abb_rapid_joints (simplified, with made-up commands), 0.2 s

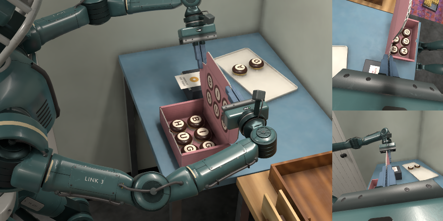R joints 69 18 -46 43 137 -78 93, 623 -47 1069, -2 100 0, 100 2 8, 2. L joints 89 31 -81 49 116 -85 -70, 619 184 1001, 2 -57 -82, -100 -3 0, 2. Torso joints 365. Base. Camera 202 -1006 1877, 19 74 -65, 97 -25 -1
T_ROB_R: MoveAbsJ [68.5,18.0,-45.8,42.5,137.3,-77.9,92.8], v10, fine, tool0;
T_ROB_R: g_MoveTo 2.0;
T_ROB_L: MoveAbsJ [89.3,31.4,-80.5,49.4,116.2,-84.7,-70.3], v10, fine, tool0;
T_ROB_L: g_MoveTo 2.0;
Set_torso [364.8];
Set_base [0.0,0.0,0.0];

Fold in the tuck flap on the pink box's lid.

T_ROB_R: MoveAbsJ [66.0,19.4,-43.6,47.8,135.2,-76.4,78.0], v150, fine, tool0;
T_ROB_R: g_MoveTo 3.3;
T_ROB_L: MoveAbsJ [89.5,31.3,-80.5,49.3,116.3,-85.0,-70.3], v10, fine, tool0;
T_ROB_L: g_MoveTo 3.4;
Set_torso [363.0];
Set_base [0.2,0.0,0.0];
